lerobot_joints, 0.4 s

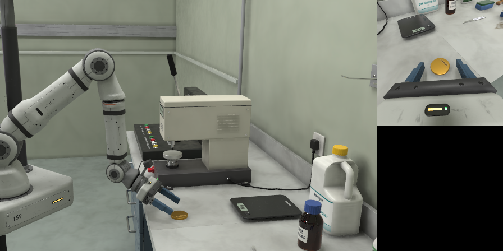R joints -47 45 132 -152 59 -2, 493 337 40, 83 30 -47, 34 -94 0, 82. Torso joints 589. Camera 1273 -767 662, -53 81 -24, 83 55 2
{"j1.pos": -47.3, "j2.pos": 45.3, "j3.pos": 131.9, "j4.pos": -152.0, "j5.pos": 59.2, "j6.pos": -1.5, "grip.pos": 75, "t1.pos": 589.3}

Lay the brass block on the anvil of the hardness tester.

{"j1.pos": -46.0, "j2.pos": 49.6, "j3.pos": 127.3, "j4.pos": -153.3, "j5.pos": 58.9, "j6.pos": -1.6, "grip.pos": 65, "t1.pos": 589.3}
